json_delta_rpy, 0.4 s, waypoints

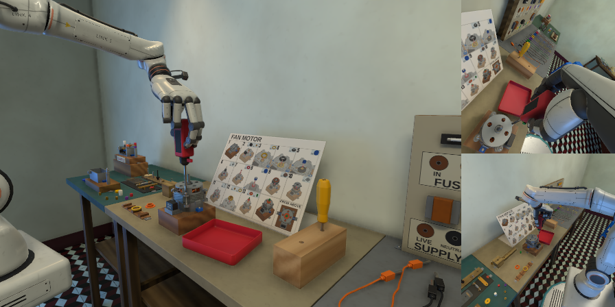R 486 -189 271, -2 -2 -100, -21 -98 3, 35, tips 19 38 176, 34 93 178, 9 95 178, -15 61 79, -32 60 72. Base. Camera -80 -742 366, 81 56 -17, 57 -82 -1

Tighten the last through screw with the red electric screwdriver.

{"arm": {"position": {"x": -1.4, "y": 0.9, "z": -9.5}, "rotation": {"roll": 0.2, "pitch": 0.5, "yaw": -0.2}, "grip": 0.15, "thumb": {"thumb_x": 5.9, "thumb_y": 39.0, "thumb_z": -13.9}, "index": {"index_x": -3.0, "index_y": -18.4, "index_z": -5.6}, "middle": {"middle_x": -1.6, "middle_y": -20.5, "middle_z": -7.8}, "ring": {"ring_x": -0.2, "ring_y": 0.2, "ring_z": -0.3}, "little": {"little_x": 0.8, "little_y": -0.1, "little_z": 0.1}}, "base": {"forward": 0.0, "left": -0.2, "turn_left": 0.0}}
